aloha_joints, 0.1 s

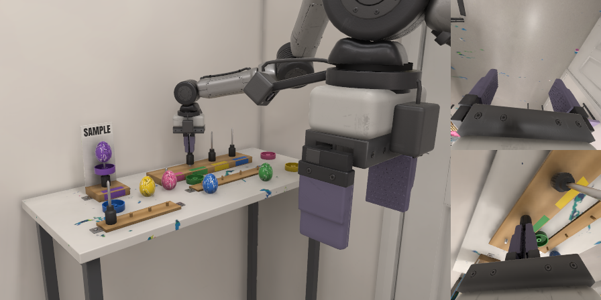R joints -17 35 32 73 39 -80 -100, 220 -668 83, 0 0 -100, -89 46 0, 5. L joints 38 51 -58 115 -123 92 -18, 422 254 262, 1 0 -100, -96 -29 -1, 94. Torso joints 634. Base. Camera 665 493 396, -43 -87 -25, -90 44 0
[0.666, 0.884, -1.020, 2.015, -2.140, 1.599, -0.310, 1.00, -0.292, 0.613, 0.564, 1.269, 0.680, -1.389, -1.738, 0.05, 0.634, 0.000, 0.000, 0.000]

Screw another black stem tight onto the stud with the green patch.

[0.666, 0.885, -1.020, 2.014, -2.139, 1.599, -0.311, 1.00, -0.283, 0.611, 0.557, 1.249, 0.678, -1.375, -1.744, 0.00, 0.634, 0.000, 0.000, 0.000]
